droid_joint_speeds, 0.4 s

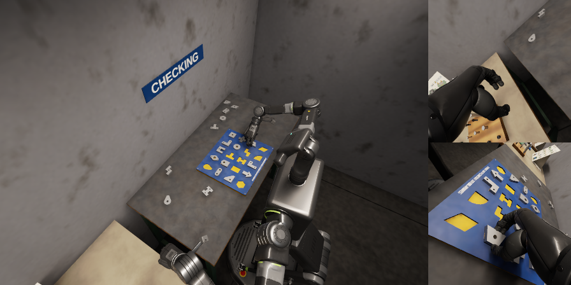R joints 82 93 -102 99 127 -65 -91, 298 -432 884, -1 0 -100, 14 99 0, 28, tips 14 24 124, 24 67 125, 6 67 125, -10 43 56, -22 42 50. L joints 115 105 -95 126 88 -72 13, 331 418 1068, 0 0 -100, -98 18 0, 44, tips 15 -17 124, 24 -76 125, 7 -76 125, -10 -40 66, -21 -39 59. Torso joints 313. Base. Camera 67 555 2050, 30 -58 -76, -90 -43 -3

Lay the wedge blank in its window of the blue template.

[-0.01, -0.01, -0.01, -0.01, 0.01, 0.02, -0.02, 0.85, -0.003, -0.047, 0.015, 0.002, 0.022, 0.006, 0.000, 0.023, 0.009, 0.000, 0.000, 0.000, 0.000, 0.000, 0.000, 0.00, 0.00, 0.00, 0.00, 0.00, 0.00, 0.00, 0.55, 0.000, 0.000, 0.000, 0.000, 0.000, 0.000, 0.000, 0.000, 0.000, 0.000, 0.000, 0.000, 0.000, 0.000, 0.000, 0.000, 0.000, 0.000, 0.000]
